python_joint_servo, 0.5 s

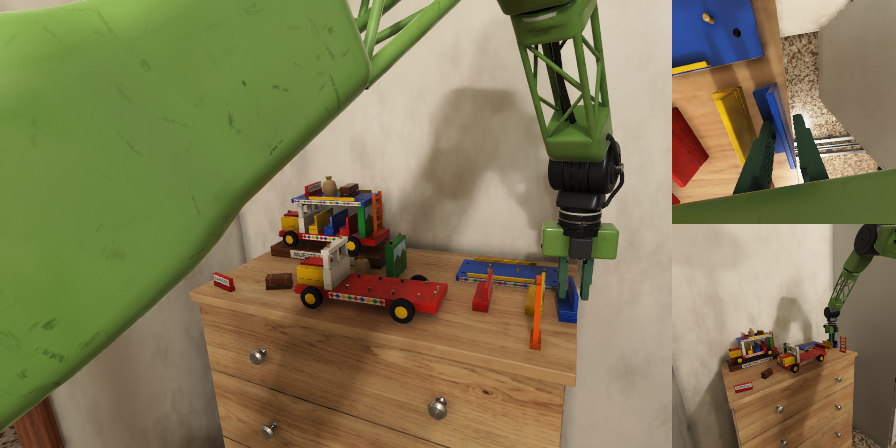R joints 16 56 85 0 39 -23, 948 -256 26, 0 0 -100, 12 -99 0, 24. Torso joints 816. Base. Camera 148 -239 391, 83 49 -27, 49 -87 -8
arm.servo_j([0.281, 0.974, 1.485, 0.004, 0.682, -0.399])
arm.gripper.move(0.024)
torso.move(0.816)
base.move(0.000, 0.000, 0.000)

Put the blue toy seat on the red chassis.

arm.servo_j([0.279, 0.979, 1.482, -0.009, 0.683, -0.388])
arm.gripper.move(0.000)
